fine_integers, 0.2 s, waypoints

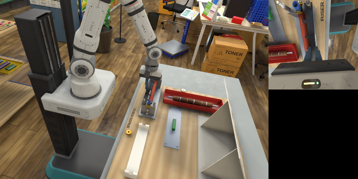R 381 112 109, 1 1 -100, -100 2 -1, 11. Base. Camera 439 -695 733, -13 77 -63, 97 23 7
38138,11225,10853,-21938,22356,12,1073,0,0,0

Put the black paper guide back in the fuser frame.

38156,11234,10833,-21932,22348,7,2473,4,2,0
